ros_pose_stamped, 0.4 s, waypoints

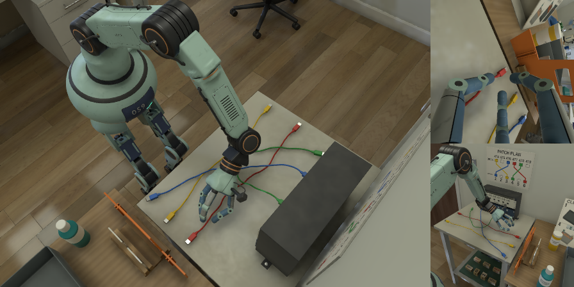R 555 -155 69, 12 -79 -60, -81 -43 40, 31, tips 0 -24 146, 20 12 146, -21 12 146. Base. Camera 825 -349 1016, -38 35 -86, 74 67 -5
pose: {position: {x: 0.5549, y: -0.1551, z: 0.0685}, orientation: {x: 0.806, y: -0.386, z: 0.254, w: 0.369}}
gripper: {position: 0.0314}
thumb: {thumb_x: 0.0000, thumb_y: -0.0238, thumb_z: 0.1460}
index: {index_x: 0.0203, index_y: 0.0116, index_z: 0.1465}
middle: {middle_x: -0.0207, middle_y: 0.0119, middle_z: 0.1462}
base: {forward: 0.0000, left: 0.0000, turn_left: 0.000}

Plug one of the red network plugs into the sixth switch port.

pose: {position: {x: 0.5519, y: -0.1650, z: 0.0569}, orientation: {x: 0.776, y: -0.449, z: 0.221, w: 0.384}}
gripper: {position: 0.0310}
index: {index_x: 0.0204, index_y: 0.0117, index_z: 0.1466}
middle: {middle_x: -0.0200, middle_y: 0.0120, middle_z: 0.1462}
base: {forward: 0.0003, left: 0.0000, turn_left: 0.000}
